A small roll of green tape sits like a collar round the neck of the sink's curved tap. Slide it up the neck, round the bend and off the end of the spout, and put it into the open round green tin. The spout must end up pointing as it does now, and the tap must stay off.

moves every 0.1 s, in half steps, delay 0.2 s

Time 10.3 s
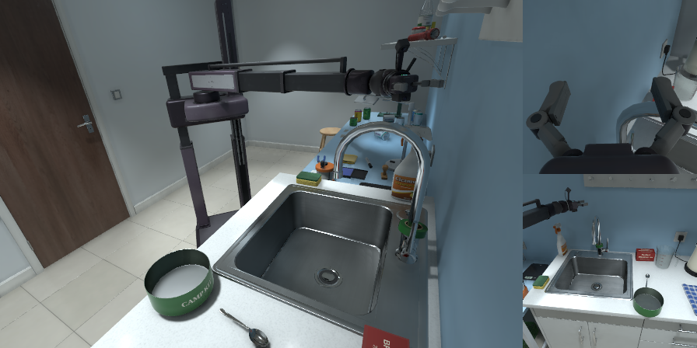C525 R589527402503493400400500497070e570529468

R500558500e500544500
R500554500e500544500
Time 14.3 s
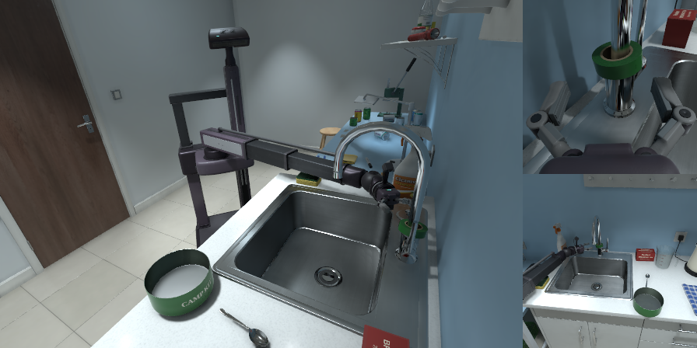C525 R589607399503494400400496498070e570610465

R495506448
R498502455501500502500
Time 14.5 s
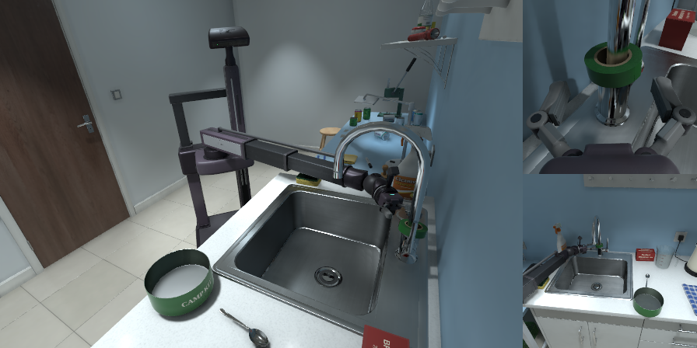C525 R588609393501498400401488499070e570610459

R500498463
R501498478
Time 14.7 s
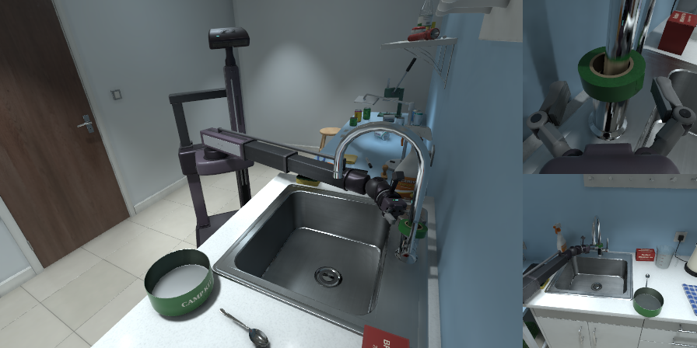C525 R587610387501498400401485499070e570610454

R499498487
hold
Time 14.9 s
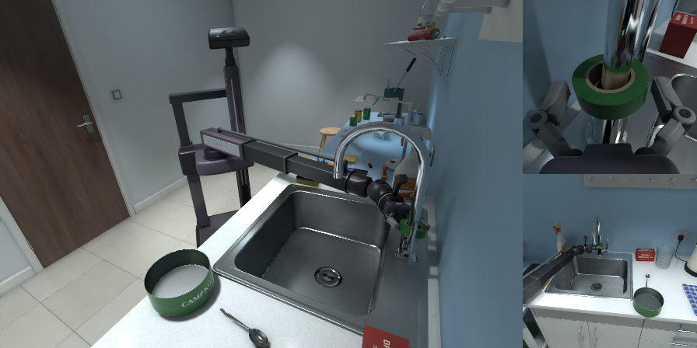C525 R587610383501499400401485499070e570610450

R499500498
R500500500500500500460
